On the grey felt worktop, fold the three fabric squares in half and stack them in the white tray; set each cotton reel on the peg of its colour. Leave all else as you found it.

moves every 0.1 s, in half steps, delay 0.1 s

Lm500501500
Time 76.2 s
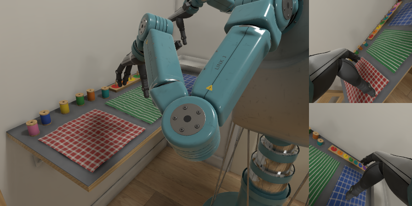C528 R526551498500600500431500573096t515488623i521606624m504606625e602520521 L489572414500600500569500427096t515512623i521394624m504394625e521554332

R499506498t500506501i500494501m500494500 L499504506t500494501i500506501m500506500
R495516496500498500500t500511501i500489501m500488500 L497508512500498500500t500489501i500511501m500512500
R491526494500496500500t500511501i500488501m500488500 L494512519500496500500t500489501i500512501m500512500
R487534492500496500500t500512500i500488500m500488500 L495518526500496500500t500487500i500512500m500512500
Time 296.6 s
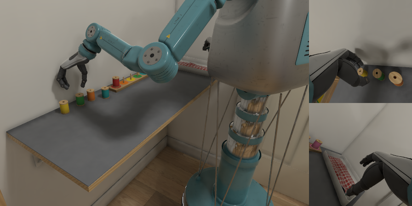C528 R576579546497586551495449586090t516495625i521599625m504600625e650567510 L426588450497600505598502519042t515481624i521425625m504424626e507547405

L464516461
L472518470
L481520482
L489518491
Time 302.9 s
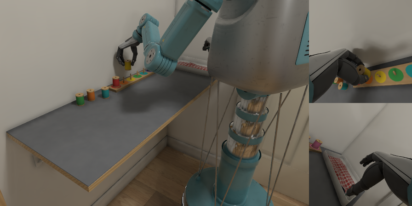C528 R576579546497586551495449586090t516495625i521599625m504600625e650567510 L474586520499600505599501484027t515476624i521434626m504435625e511558444

L509522517
L504518508
L500510503
L500504500
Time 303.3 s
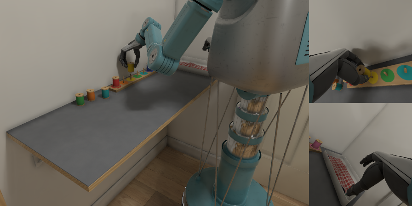C528 R576579546497586551495449586090t516495625i521599625m504600625e650567510 L476590525499600505599501484027t515476624i521434626m504435625e513559447

hold
hold
L500502497503500500500
L500504497504500501500
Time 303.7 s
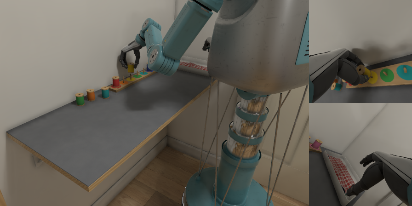C528 R576579546497586551495449586090t516495625i521599625m504600625e650567510 L476591525500600506599501484027t515476624i521434626m504435625e513559447

L500504497503500502500
L500506500
L500512500
L500516500
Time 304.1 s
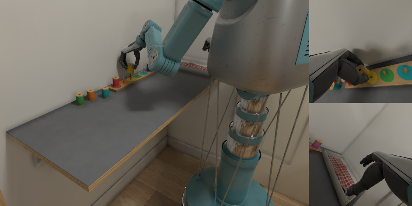C528 R576579546497586551495449586090t516495625i521599625m504600625e650567510 L476592524498600508599503484027t515476624i521434626m504435625e514560446

L500516500
L500516500t502492499m500503499
L500518500
L500518500
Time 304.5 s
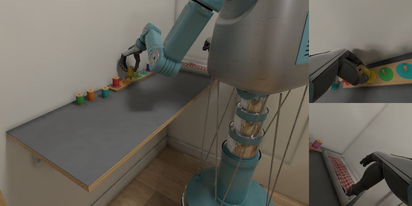C528 R576579546497586551495449586090t516495625i521599625m504600625e650567510 L476596524499600507599503484027t516476624i521434626m504435625e515560445

L500518500
L500518500
L500514500
L500510500
